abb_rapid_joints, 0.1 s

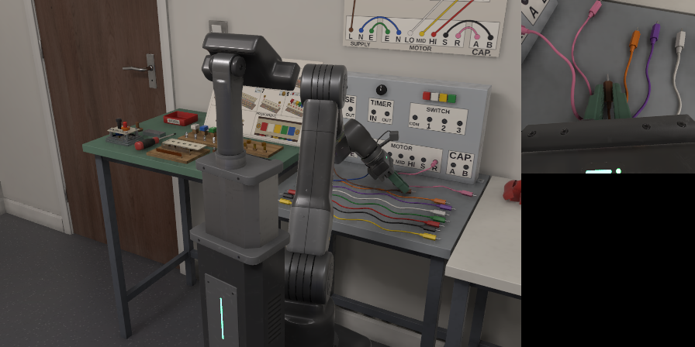R joints -23 32 93 -53 62 113, 595 12 22, 33 -62 -71, -88 -48 1, 12. Torso joints 217. Base. Camera -795 -580 671, 71 59 -38, 63 -78 -2
MoveAbsJ [-22.8,32.3,93.1,-52.6,62.3,113.1], vmax, fine, tool0;
g_MoveTo 12.3;
Set_torso [217.0];
Set_base [0.0,0.0,0.0];

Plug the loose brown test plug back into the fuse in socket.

MoveAbsJ [-23.5,28.8,94.2,-52.8,60.4,108.6], vmax, fine, tool0;
g_MoveTo 0.3;
Set_base [-0.1,-0.1,0.0];
